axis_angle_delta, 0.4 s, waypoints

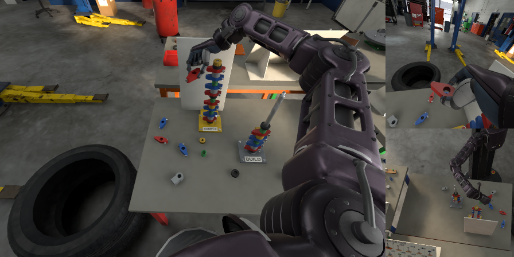R 543 -271 1085, -24 44 -87, 88 48 1, 13, tips 13 21 104, 13 56 105, 6 38 53, -9 35 47, -18 35 43. Base. Head -28 52. Camera 118 -38 1404, 54 -29 -79, -47 -88 0

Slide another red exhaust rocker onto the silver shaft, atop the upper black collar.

position: -4.6 -10.2 5.3; rotation: -0.01 0.02 -1.00 17.8; gripper: 0.0; thumb: 0.2 1.9 -0.6; index: 0.3 -1.9 -0.6; middle: 0.0 0.0 0.0; ring: 0.0 0.0 0.0; little: 0.0 0.0 0.0
base: 0.0 0.0 0.0
head: 0.1 0.0
